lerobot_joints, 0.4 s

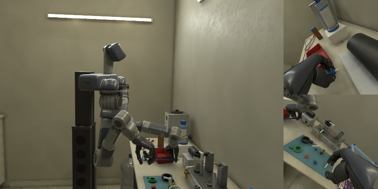R joints 107 13 -42 130 51 -115 -40, 273 -371 192, 1 0 -100, 99 16 1, 23, tips 15 28 124, 24 66 126, 7 66 125, -10 40 66, -21 40 59. L joints -69 57 78 57 -92 -90 117, 469 35 47, 12 2 -99, 15 -99 0, 9, tips 15 -34 124, 25 -58 125, 6 -58 125, -11 -43 56, -22 -42 51. Torso joints 594. Base. Camera 274 -1431 622, -2 99 -10, 100 3 2
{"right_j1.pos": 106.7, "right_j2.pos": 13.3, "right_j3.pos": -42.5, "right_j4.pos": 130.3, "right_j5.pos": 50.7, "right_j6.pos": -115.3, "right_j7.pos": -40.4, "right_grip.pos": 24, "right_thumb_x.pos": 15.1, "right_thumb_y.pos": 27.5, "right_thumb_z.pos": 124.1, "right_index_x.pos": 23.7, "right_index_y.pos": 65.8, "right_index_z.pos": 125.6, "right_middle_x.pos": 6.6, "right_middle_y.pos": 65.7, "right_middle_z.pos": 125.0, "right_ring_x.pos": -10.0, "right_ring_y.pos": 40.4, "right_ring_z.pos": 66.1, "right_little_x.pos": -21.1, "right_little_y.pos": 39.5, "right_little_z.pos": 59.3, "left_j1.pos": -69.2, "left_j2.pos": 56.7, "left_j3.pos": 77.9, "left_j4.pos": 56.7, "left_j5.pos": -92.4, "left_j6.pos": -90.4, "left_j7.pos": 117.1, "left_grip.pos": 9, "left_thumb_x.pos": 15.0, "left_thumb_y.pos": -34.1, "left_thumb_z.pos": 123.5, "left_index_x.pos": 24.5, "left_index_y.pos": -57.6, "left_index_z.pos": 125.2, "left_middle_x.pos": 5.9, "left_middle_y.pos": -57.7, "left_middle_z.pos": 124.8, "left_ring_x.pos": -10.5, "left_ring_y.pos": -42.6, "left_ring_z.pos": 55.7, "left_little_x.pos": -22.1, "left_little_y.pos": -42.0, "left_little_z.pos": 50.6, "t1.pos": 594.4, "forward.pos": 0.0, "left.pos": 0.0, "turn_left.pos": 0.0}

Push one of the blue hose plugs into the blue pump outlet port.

{"right_j1.pos": 106.7, "right_j2.pos": 13.3, "right_j3.pos": -42.5, "right_j4.pos": 130.3, "right_j5.pos": 50.8, "right_j6.pos": -115.3, "right_j7.pos": -40.4, "right_grip.pos": 24, "right_thumb_x.pos": 15.1, "right_thumb_y.pos": 27.6, "right_thumb_z.pos": 124.1, "right_index_x.pos": 23.7, "right_index_y.pos": 65.9, "right_index_z.pos": 125.6, "right_middle_x.pos": 6.5, "right_middle_y.pos": 65.5, "right_middle_z.pos": 125.0, "right_ring_x.pos": -10.1, "right_ring_y.pos": 40.3, "right_ring_z.pos": 66.2, "right_little_x.pos": -20.8, "right_little_y.pos": 39.5, "right_little_z.pos": 59.3, "left_j1.pos": -66.6, "left_j2.pos": 57.1, "left_j3.pos": 77.1, "left_j4.pos": 53.7, "left_j5.pos": -92.5, "left_j6.pos": -89.7, "left_j7.pos": 118.0, "left_grip.pos": 0, "left_thumb_x.pos": 18.0, "left_thumb_y.pos": -58.8, "left_thumb_z.pos": 113.3, "left_index_x.pos": 21.5, "left_index_y.pos": -44.1, "left_index_z.pos": 120.0, "left_middle_x.pos": 5.2, "left_middle_y.pos": -45.0, "left_middle_z.pos": 118.5, "left_ring_x.pos": -10.8, "left_ring_y.pos": -42.8, "left_ring_z.pos": 55.5, "left_little_x.pos": -21.7, "left_little_y.pos": -42.0, "left_little_z.pos": 50.5, "t1.pos": 594.4, "forward.pos": 0.1, "left.pos": -0.1, "turn_left.pos": 0.0}
